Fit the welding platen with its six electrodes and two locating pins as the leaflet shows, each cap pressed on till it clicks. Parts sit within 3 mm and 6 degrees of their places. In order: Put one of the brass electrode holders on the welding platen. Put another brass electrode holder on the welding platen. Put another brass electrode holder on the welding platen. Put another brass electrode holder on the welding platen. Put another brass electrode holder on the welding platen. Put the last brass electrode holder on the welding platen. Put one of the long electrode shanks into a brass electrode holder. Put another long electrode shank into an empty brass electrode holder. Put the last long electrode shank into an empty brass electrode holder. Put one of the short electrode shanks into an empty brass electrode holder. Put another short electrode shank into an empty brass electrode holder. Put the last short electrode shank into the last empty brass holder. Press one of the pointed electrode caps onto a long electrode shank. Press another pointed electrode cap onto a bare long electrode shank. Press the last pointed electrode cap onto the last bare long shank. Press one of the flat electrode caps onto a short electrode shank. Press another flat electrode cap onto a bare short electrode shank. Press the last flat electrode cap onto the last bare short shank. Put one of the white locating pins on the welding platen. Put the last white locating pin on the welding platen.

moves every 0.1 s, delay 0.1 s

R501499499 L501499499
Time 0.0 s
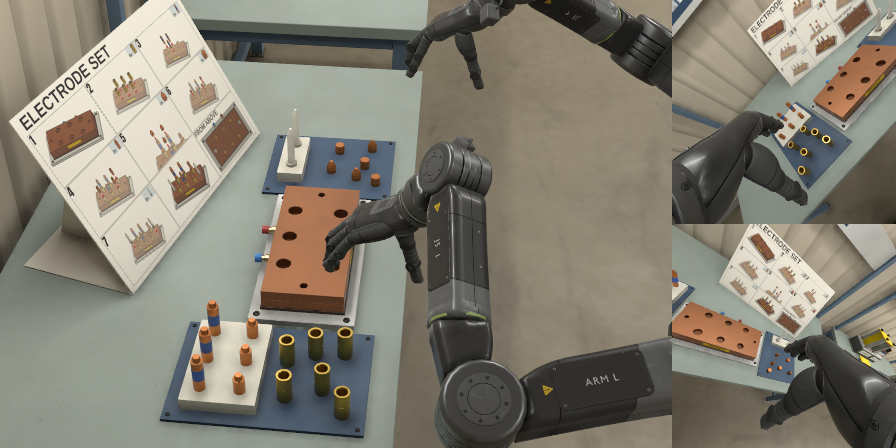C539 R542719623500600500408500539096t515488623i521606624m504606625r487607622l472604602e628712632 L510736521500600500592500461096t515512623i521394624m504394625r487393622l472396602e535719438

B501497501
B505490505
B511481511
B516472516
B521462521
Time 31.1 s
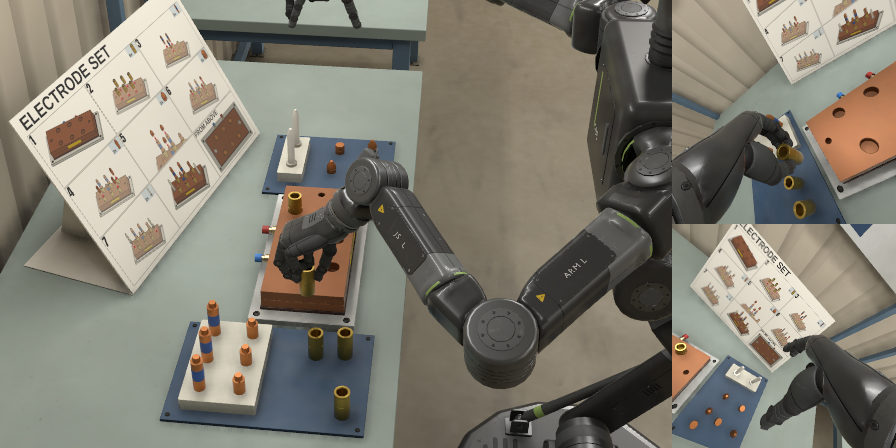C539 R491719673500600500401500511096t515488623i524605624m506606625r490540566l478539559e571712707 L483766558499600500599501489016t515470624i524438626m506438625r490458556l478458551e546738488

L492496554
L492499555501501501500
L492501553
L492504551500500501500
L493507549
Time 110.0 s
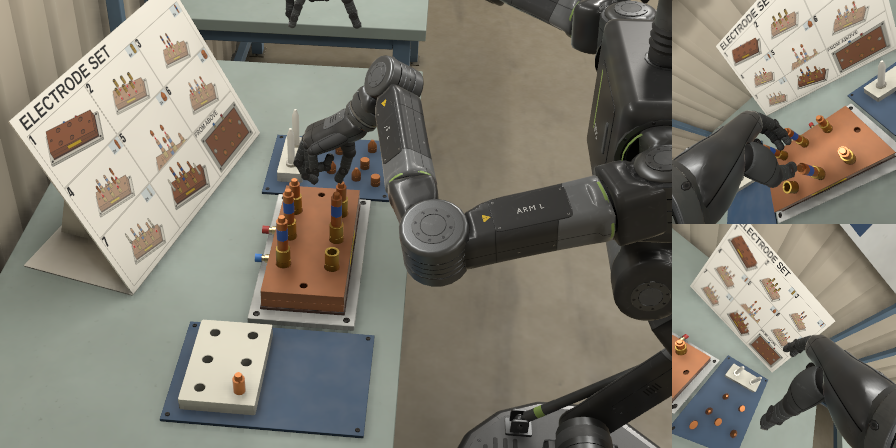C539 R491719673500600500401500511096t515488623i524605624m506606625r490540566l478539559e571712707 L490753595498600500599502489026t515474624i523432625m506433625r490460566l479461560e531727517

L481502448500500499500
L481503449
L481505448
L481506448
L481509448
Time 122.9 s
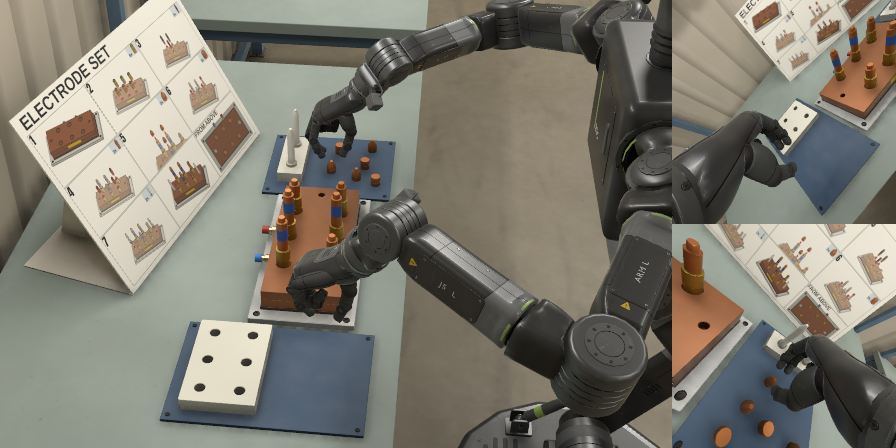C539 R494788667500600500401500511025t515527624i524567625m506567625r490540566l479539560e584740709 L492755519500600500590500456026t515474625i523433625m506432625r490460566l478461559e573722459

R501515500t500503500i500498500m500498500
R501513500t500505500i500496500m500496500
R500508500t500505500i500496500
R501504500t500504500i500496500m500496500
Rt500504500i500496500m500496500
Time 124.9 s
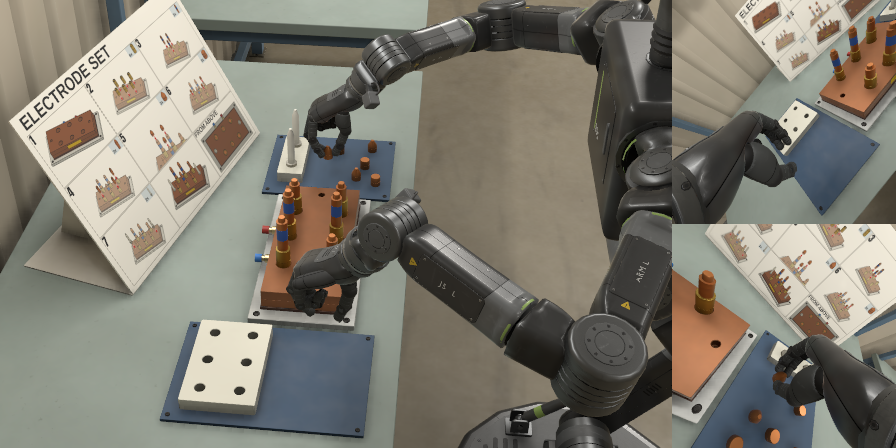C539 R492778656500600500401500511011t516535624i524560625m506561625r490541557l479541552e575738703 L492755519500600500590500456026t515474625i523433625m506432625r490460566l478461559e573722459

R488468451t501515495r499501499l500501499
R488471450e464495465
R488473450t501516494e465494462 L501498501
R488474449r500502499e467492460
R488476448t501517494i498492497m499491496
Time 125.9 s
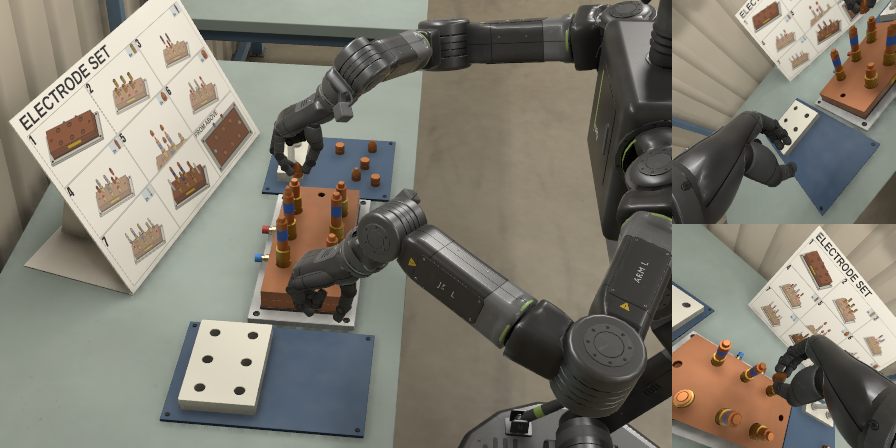C539 R478754603500600500401500512010t516535624i524560625m506561625r490543556l478542551e544726662 L492755519500600500590500456026t515474625i523433625m506432625r490460566l478461559e573722459

R489495452
R491502457
R494506471
R498508489
R501506502e500500502
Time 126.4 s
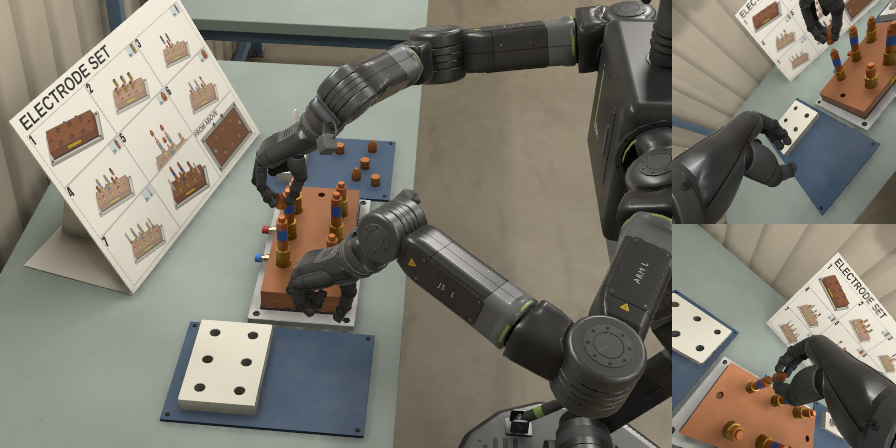C539 R473754582500600500401500512010t516535624i524560625m506561625r490543556l478542551e541722645 L492755519500600500590500456026t515474625i523433625m506432625r490460566l478461559e573722459

hold
hold
hold
R501499500
hold
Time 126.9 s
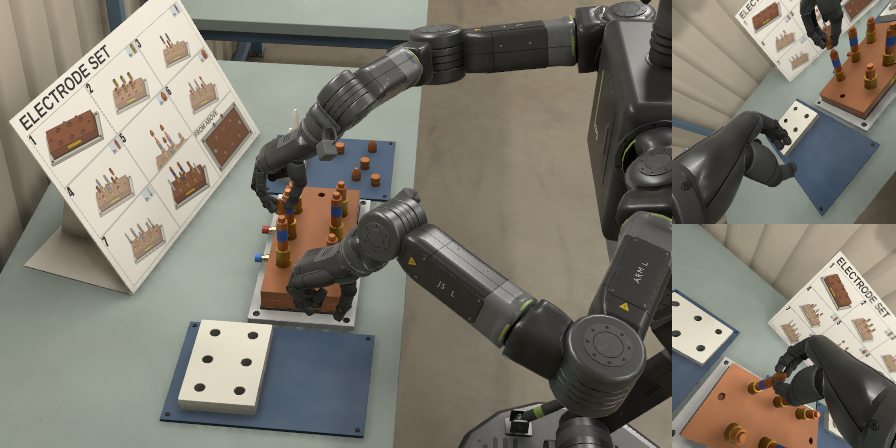C539 R473755582500600500401500511010t516535624i524560625m506561625r490543556l478542551e541722646 L492755519500600500590500456026t515474625i523433625m506432625r490460566l478461559e573722459

R502501502 L501499501
R502503502
R502505502
R501505501
R501504501
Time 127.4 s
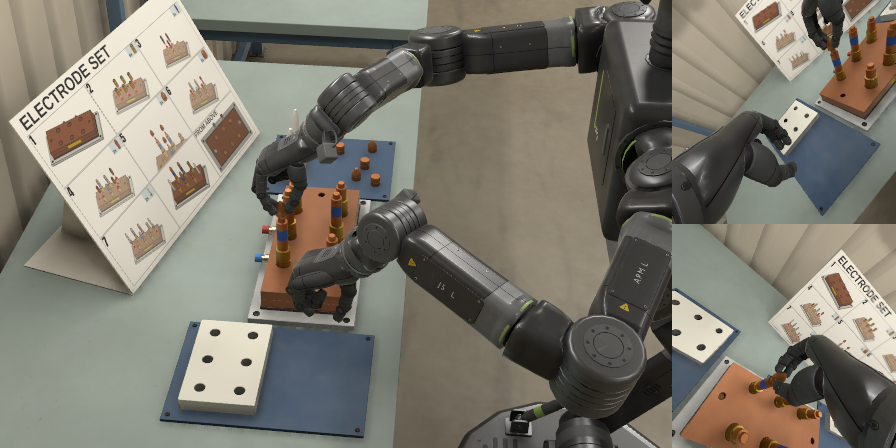C539 R474757583500600500401500512010t516535624i524560625m506561625r490543556l478542551e541723646 L492755519500600500590500456026t515474625i523433625m506432625r490460566l478461559e573722459

R502504501
R502504501
R501505501
R501503501
hold
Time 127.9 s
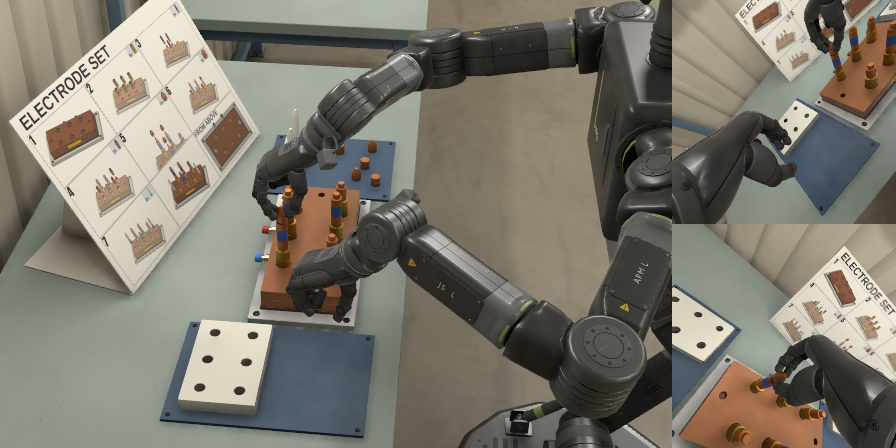C539 R474760583500600500401500512010t516535624i524560625m506561625r490543556l478542551e541724647 L492755519500600500590500456026t515474625i523433625m506432625r490460566l478461559e573722459

hold
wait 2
R501500501t502520492i498490496m500489495
R501502501t502521492i498489496
R501504501
R501506501t502522491m499489495
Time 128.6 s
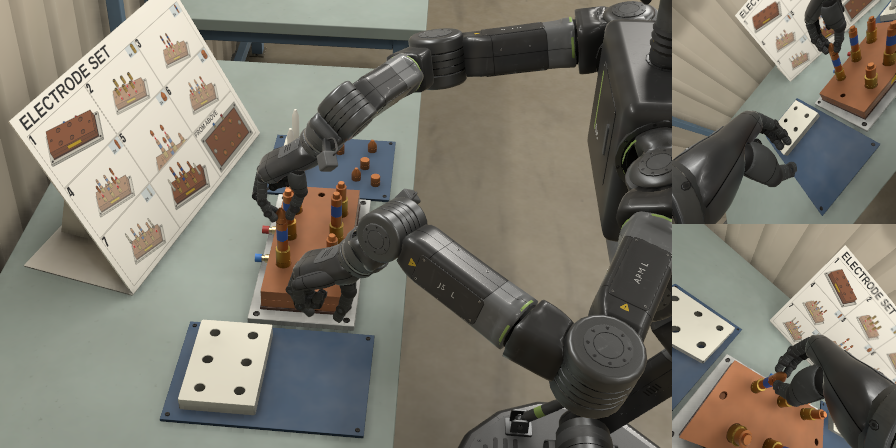C539 R474760583499600500401499511010t516535624i524560625m507561625r490543556l478542551e541724647 L492755519500600500590500456026t515474625i523433625m506432625r490460566l478461559e573722459

R501508501
R501509501
R501510501
hold
hold
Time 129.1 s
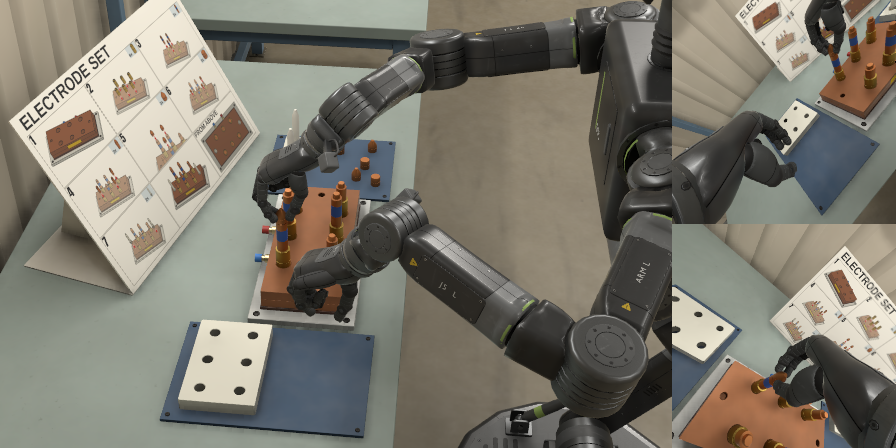C539 R474761583499600500401499511010t515535624i524560625m506560624r490543556l478542551e541725646 L492755519500600500590500456026t515474625i523433625m506432625r490460566l478461559e573722459

R501504501t502515495i498493498m499492497
R501500501t500505499i499498500m500498500
R501498501t500499500i500501500m500501500
R501496501t500499500m501501500
R502490501t500499499i500502499m500502499
R502482502500499500500t500499500i500502500m500502500
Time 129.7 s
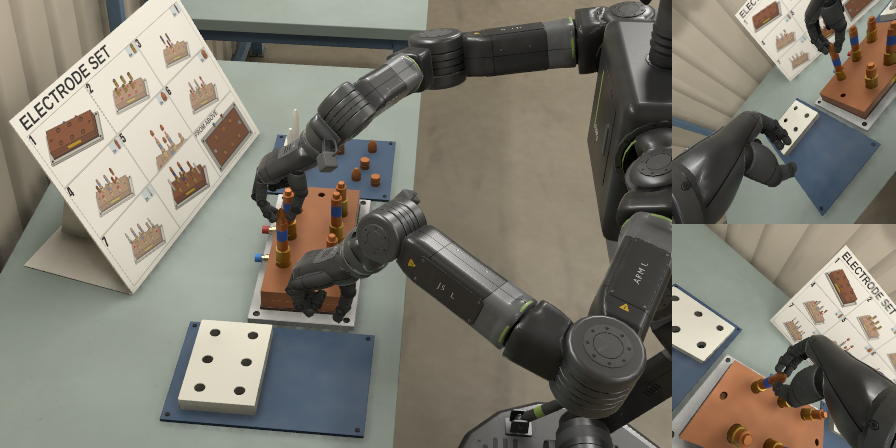C539 R473760583500600500401500512014t515532624i524561625m506562625r490543556l478542551e541723646 L491755519500600500590500456026t515474625i523433625m506432625r490460566l478461559e573722459

R504473507500498500500t500495500i500505500m500505500r500499502l500499501
R508469516500497500500m500504501r500498503l500498504
R515477532500497500500t500495500r500498506l500499503e503497531
R520489546500497500500r500499504l501499505e509507547
R524503554500497500500i500501500e515513555
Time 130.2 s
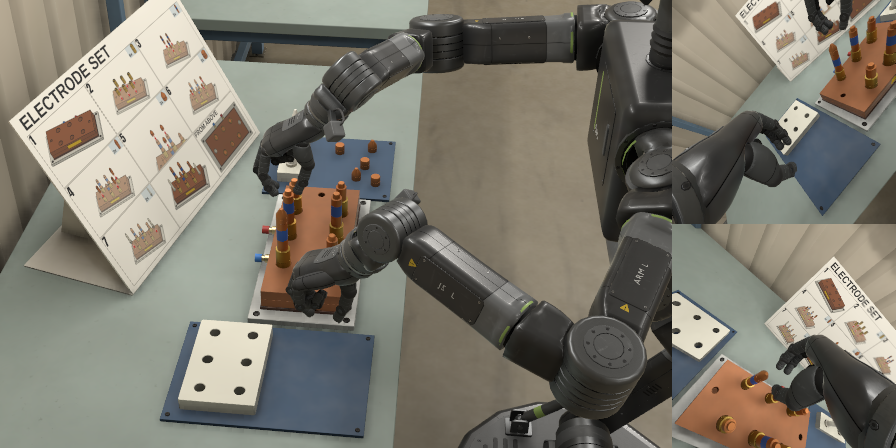C539 R477749591499600500400499507024t515527624i524566625m506567625r490541560l478540554e543721659 L492755519500600500590500456026t515474625i523433625m506432625r490460566l478461559e573722459

R524510555500496499500r500500502l500500503e520513556
R524516554500496499500r500500502l500500502e524515553
R524519552500496499500m500501500r500500502
R524521551500497499500r500500502l501500501
R523522551500497500500r500500502l501500501
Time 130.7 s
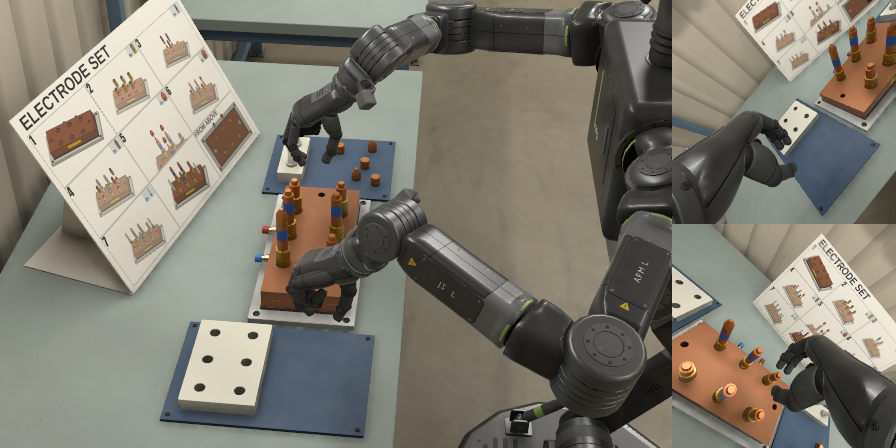C539 R489755618499600500400499501025t515527624i524567625m506567625r490541564l478540558e555728687 L492755519500600500590500456026t515474625i523433625m506432625r490460566l478461559e573722459

R522524551500497500500
R522526550500496500500r500499501l500499501
R522528548500496499500r500499501
R522530547500497499500
R520531544
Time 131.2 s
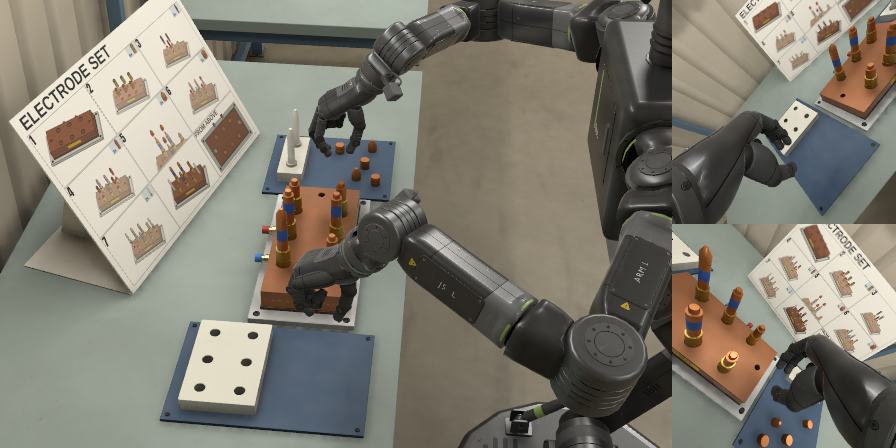C539 R499769643500600500400500495026t515527624i524567625m506568625r490540566l478539560e576732707 L492755519500600500590500456026t515474625i523433625m506432625r490460566l478461559e573722459

R518532541500499500500
R515530535
R513526527
R507519513
R501512502
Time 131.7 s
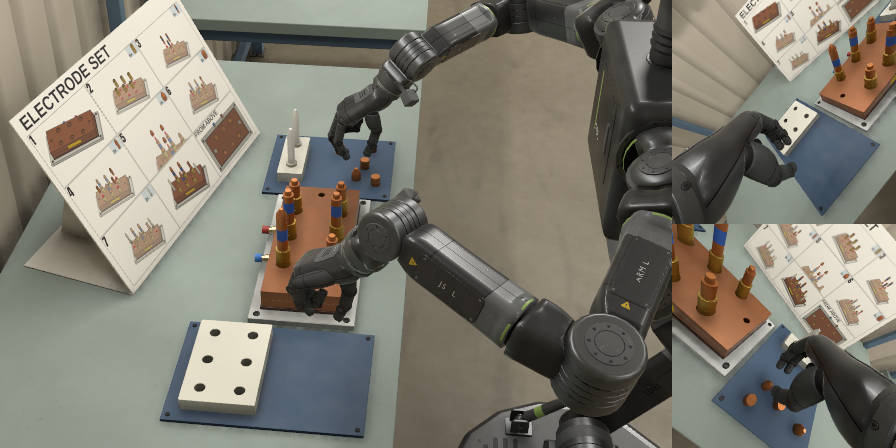C539 R507784661500600500400500494026t515527624i524567625m506568625r490540566l478539560e591733715 L492755519500600500590500456026t515474625i523433625m506432625r490460566l478461559e573722459

R499506497
hold
hold
hold
R501506500
